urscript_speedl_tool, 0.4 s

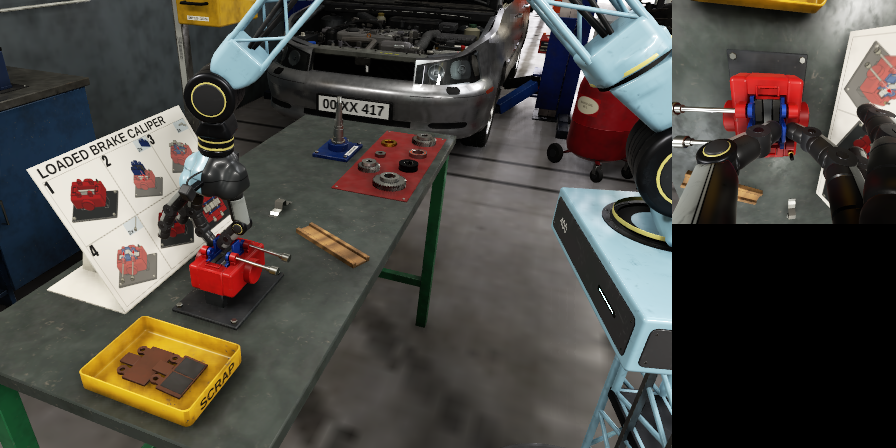R -213 497 838, -9 99 4, -92 -10 37, 2, tips 0 -15 175, 30 94 176, 0 11 179, -30 97 176. Base. Camera 620, 1 48 87, 100 -2 0

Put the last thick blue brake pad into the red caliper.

speedl(in_tool([-0.044, 0.016, -0.081, 0.02, -0.03, 0.18]), a=5)
rq_move(237)
set_thumb([0.000, -0.016, 0.001])
set_index([0.000, 0.006, -0.003])
set_middle([0.000, 0.012, 0.001])
set_ring([0.000, 0.004, -0.003])
set_base([0.000, 0.000, 0.000])
